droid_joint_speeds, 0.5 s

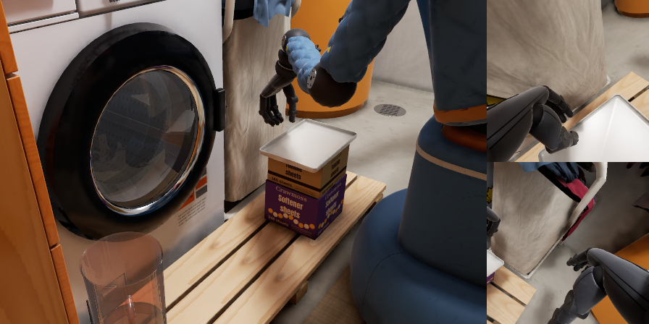R joints 110 79 -122 141 -162 60 -93, 494 -304 527, 0 0 -100, 100 0 0, 96, tips 17 -13 122, 29 106 123, 6 107 125, -18 107 121. L joints 47 0 -48 81 3 -83 47, 555 -3 354, -35 1 -94, -94 1 35, 26, tips 17 -25 123, 25 -68 125, 6 -68 124, -15 -69 121. Torso joints 36. Camera -51 1021 891, 51 -70 -50, -81 -59 1

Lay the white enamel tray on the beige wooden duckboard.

[0.01, 0.00, 0.00, 0.01, 0.01, 0.01, -0.01, 0.00, 0.000, 0.000, 0.000, 0.000, 0.000, 0.000, 0.000, 0.000, 0.000, 0.000, 0.000, 0.000, 0.00, -0.01, 0.00, -0.01, 0.00, 0.01, 0.00, 0.72, 0.000, 0.000, 0.000, 0.000, 0.000, 0.000, 0.000, 0.000, 0.000, 0.000, 0.000, 0.000, 0.000]
